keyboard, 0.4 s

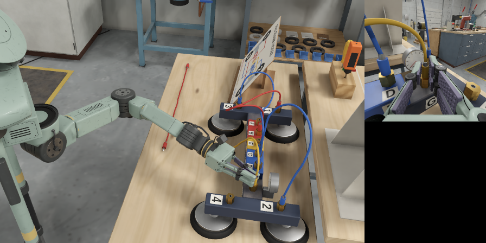R 223 879 836, 77 9 -64, -64 -1 -77, 13. Base. Camera 1023, 1 62 78, 100 -1 0

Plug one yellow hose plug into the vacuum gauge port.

> f1 z15
